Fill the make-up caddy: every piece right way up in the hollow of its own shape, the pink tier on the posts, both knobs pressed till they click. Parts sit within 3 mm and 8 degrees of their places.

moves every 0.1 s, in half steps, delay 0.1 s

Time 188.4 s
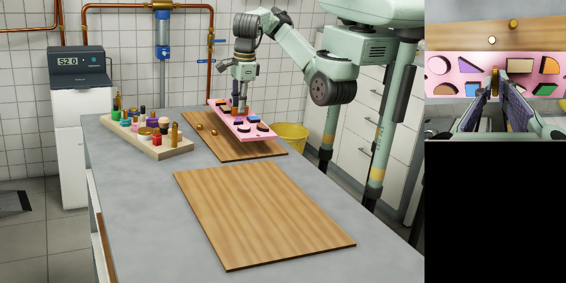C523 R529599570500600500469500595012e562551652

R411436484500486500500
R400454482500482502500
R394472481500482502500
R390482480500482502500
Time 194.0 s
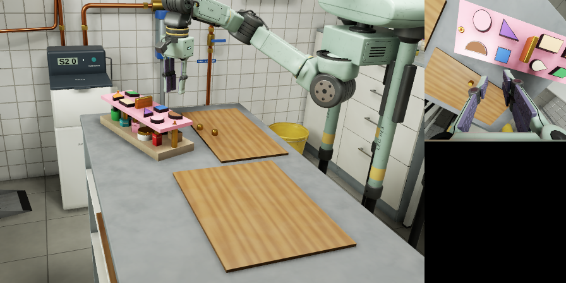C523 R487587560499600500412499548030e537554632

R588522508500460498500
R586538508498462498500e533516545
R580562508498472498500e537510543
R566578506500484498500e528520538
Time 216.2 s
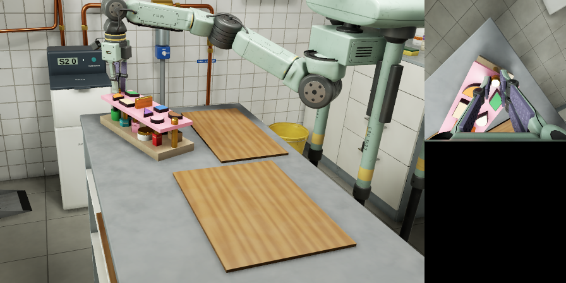C523 R433599587500600500532500595018e517555615

hold
hold
R500500500500500500510
R500500500500500500507
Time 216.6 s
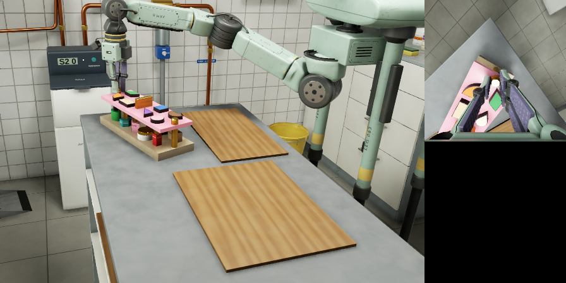C523 R433599587500600500532500595018e517555615

hold
hold
hold
hold
R500478500
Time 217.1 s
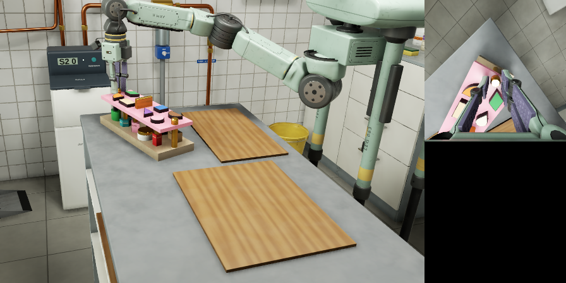C523 R433599587500600500532500595025e517555615

R500454500500500500540
R508430499500500500540
R523422498500500500540
R545418498500500500540
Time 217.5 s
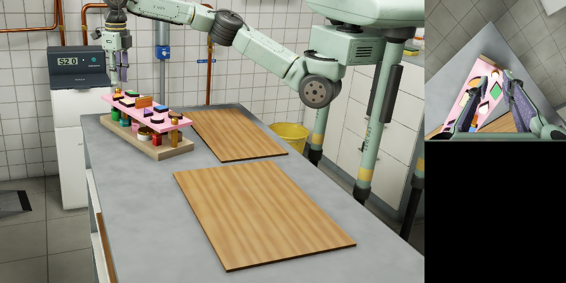C523 R435586586500600500532500595037e519550612

R565428500502500500540
R576440498500500498540
R574456497500500498536e545474545
R562472497e533494543
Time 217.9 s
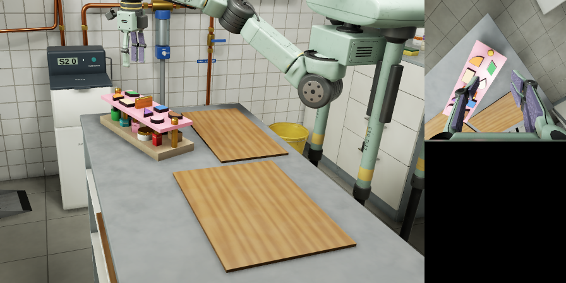C523 R450573586500600500532500595072e528541620

R543484498
R523494498
R508498499
hold
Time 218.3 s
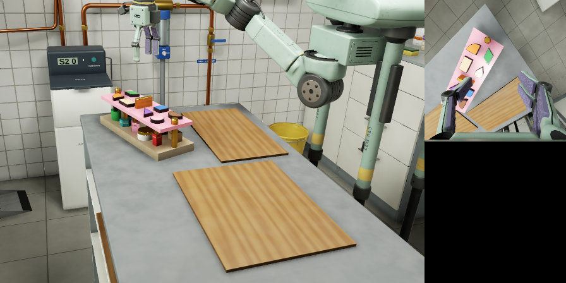C523 R456571586500600500532500595090e531541624

hold
hold
hold
hold
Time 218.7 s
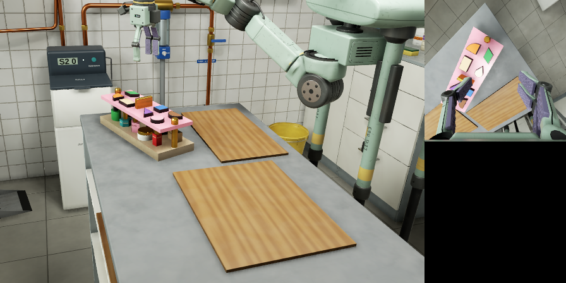C523 R456571586500600500532500595090e531541624

hold
hold
hold
hold
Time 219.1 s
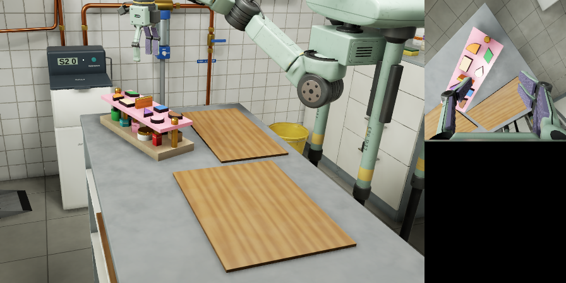C523 R456571586500600500532500595090e531541624

done
